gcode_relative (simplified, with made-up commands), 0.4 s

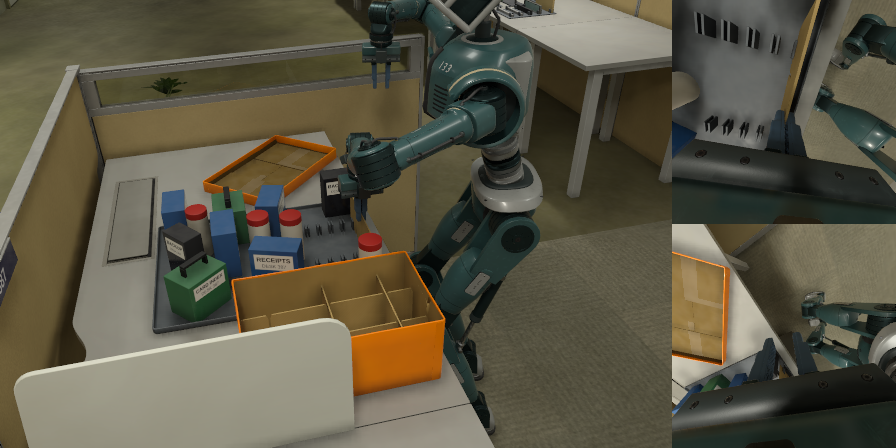R 274 -267 319, 1 0 -100, -100 0 -1, 26. L 333 132 96, 1 -1 -100, -96 -26 -1, 2. Base. Camera 294 1526 949, 6 -84 -53, -100 -5 -4

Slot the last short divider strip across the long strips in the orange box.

T2 G91 G1 X0.0 Y0.1 Z54.7 A0.0 B0.0 C0.0 S0.0
